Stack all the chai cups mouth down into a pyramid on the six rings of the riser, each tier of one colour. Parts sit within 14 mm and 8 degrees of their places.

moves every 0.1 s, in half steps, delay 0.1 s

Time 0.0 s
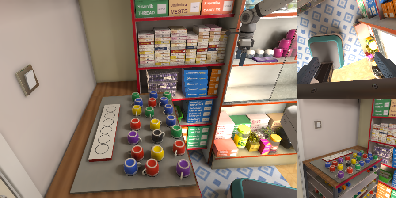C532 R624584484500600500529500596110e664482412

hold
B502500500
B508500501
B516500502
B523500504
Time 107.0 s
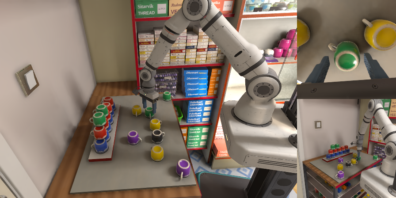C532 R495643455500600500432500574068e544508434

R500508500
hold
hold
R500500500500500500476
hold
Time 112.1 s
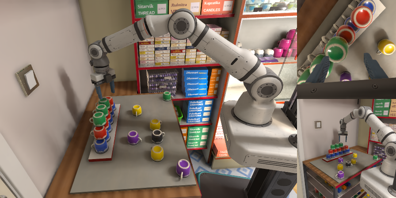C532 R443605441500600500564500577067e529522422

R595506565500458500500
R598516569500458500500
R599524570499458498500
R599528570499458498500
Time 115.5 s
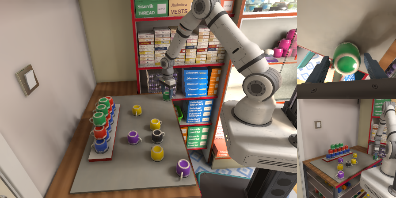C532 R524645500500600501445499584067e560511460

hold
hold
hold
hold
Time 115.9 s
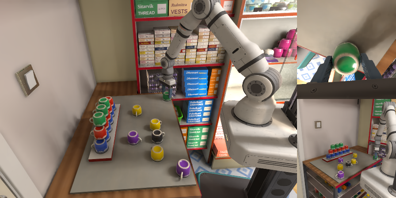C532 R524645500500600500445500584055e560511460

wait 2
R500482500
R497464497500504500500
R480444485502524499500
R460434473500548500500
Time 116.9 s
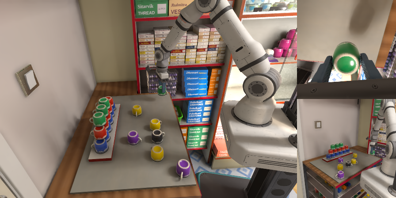C532 R512627492500600501490499600054e560502447

R417452447498580501500
R415458448498582501500
R415464446500580500500
R413466447500580500500
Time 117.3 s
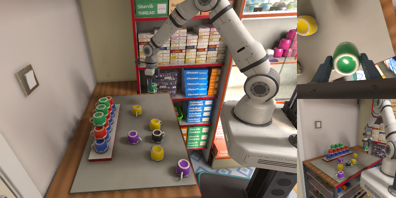C532 R497619482500600500537500593054e557502442

R412470445500580500500
R409472448498580501500
R409476448500580500500
R407478449500580500500
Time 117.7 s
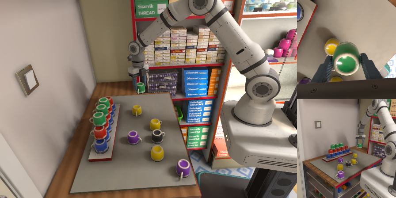C532 R478612470500600500584500554054e547506435

R403482450501580502500
R402486452501580502500
R401490457501580502500
R403494460500578500500
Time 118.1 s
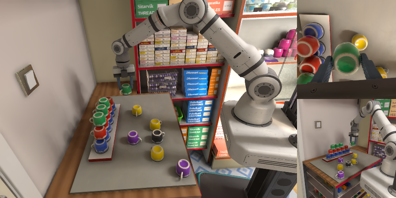C532 R458608460500600500600500502054e537515431

R406498466500572500500
R417502473501564502500
R434502480501550502500
R454500488501536502500
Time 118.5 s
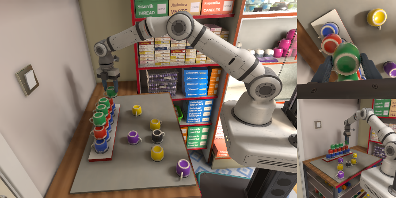C532 R442608454501600500592499460054e528526429

R475500494499520503500
hold
R500498500
hold
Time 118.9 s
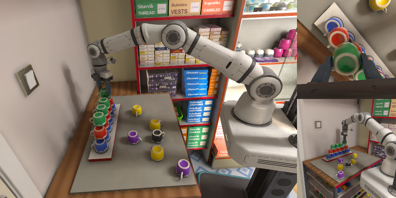C532 R436608453500600500583500445054e524533429

hold
hold
R500510500
R500522500
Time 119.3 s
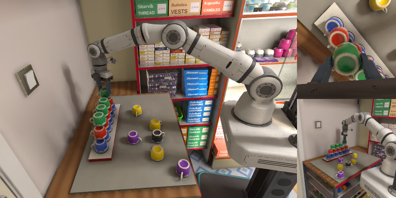C532 R436608453499600500584500445054e524533429

R500530500501500497500
R500526500
R502520499
R502512499500500500510
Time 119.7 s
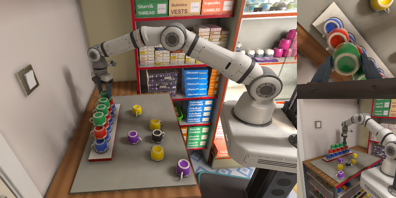C532 R436613453500600500584500445054e523535429

R501504502
hold
hold
hold
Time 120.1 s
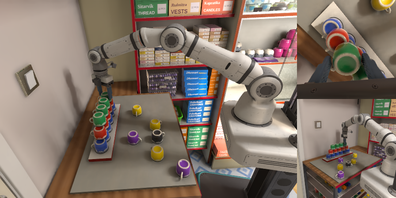C532 R436615453500600500584500445064e523536429

R502500499
hold
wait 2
R500478500
R500458500
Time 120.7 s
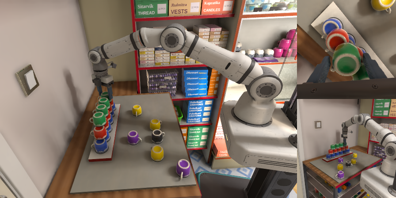C532 R436614453501600500584500445064e523535429

R506444498
R516452497500498500503
R536464488
R558476479500498500500
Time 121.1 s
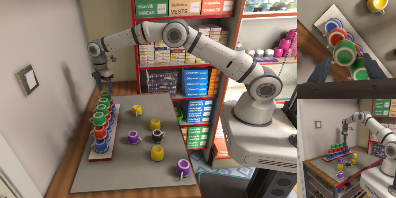C532 R439605452500600500584500446067e526528428

R580490469500496500500
R594504465
R603520460500496500500
R608532456
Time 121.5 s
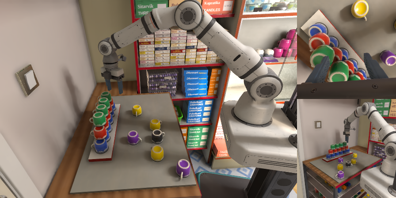C532 R456605445500600501585501448067e539510424

R610544455499496498500
R606552457499496498500
R600558459
R596562460500498500500
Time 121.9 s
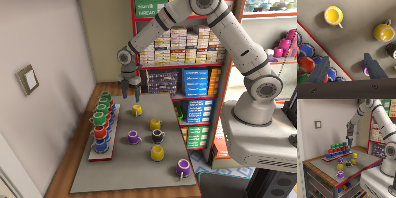C532 R475614438500600501586501450067e547502420

R591564464499498498500
R584564468499496498500
R573560472
R563554475
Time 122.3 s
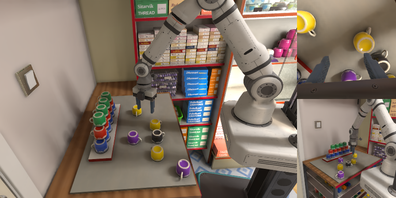C532 R494628430500600501588500452067e551498418

R550546479500498500500
R537536484
R522520491
hold
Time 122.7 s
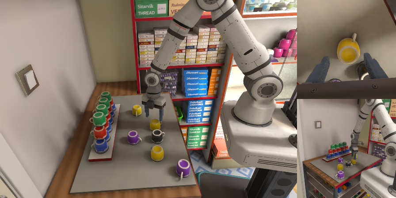C532 R502636427500600501588500452067e550499417

hold
R498500501
hold
R500506500
R500516500
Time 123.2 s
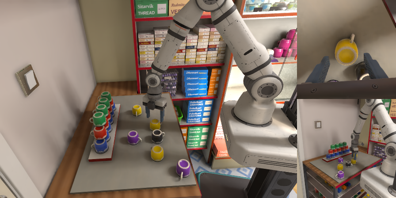C532 R502636427500600501588500452067e550499417

R500530500
R500540500
R500538500
R500526500
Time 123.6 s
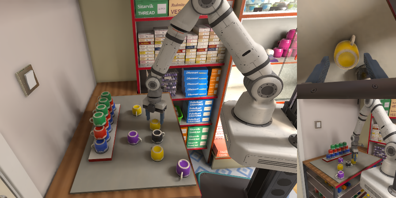C532 R502641427500600500588500452067e546502418

R500514500
hold
hold
hold
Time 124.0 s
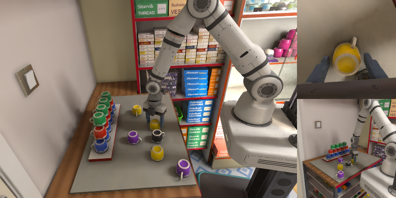C532 R502645427500600500588500452067e544504418

R500498500498500501476
hold
R500500500
hold
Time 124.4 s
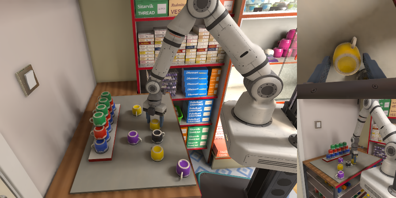C532 R502645427500600500588500452055e544504418

hold
hold
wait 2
R500484500
R499468498500494500500
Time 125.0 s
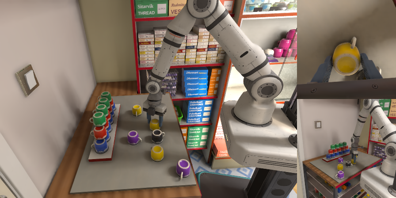C532 R502644427500600500588500452055e544504418

R489448497500470500500
R479440494500444500500
R463432491500426500500
R456428487500422500500
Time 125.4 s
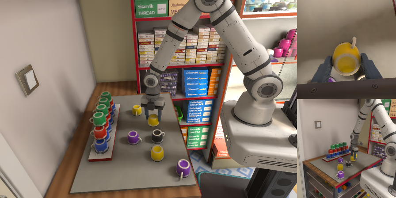C532 R499635426500600500597500476055e549500417

R446424484500420500500
R439426482500420500500
R433428482500420500500
R429432481500420500500
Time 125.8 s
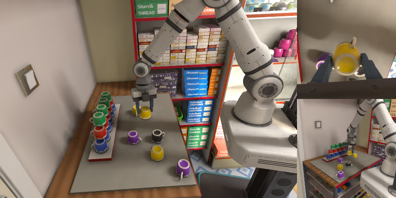C532 R486618422500600500593500537055e553496413

R424436481500420500500
R422442481500420500500
R418448481498420501500
R416452481498420501500
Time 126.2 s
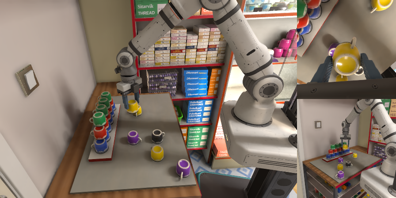C532 R471606419500600500559500580055e549499411

R416458481500420500500
R417466483501420502500
R419474485501420502500
R420478486498420501500
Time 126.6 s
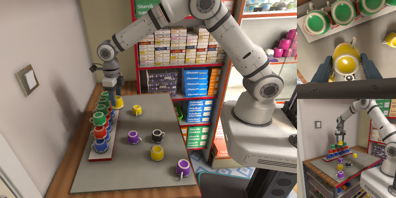C532 R454599415500600500508500600055e540507409

R427484488500420500500
R433490488500424500500
R446494490501440502500
R458496493499460503500
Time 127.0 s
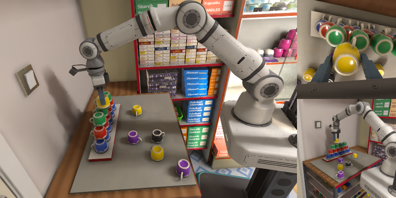C532 R442596413501600500463500593055e533515409

R476496497498480501500
R492498501500492500500
hold
hold
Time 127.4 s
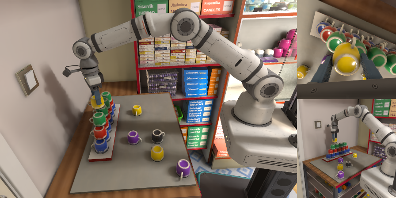C532 R437596413500600500451500587055e528520409

hold
R500510500
R500522500
R500530500
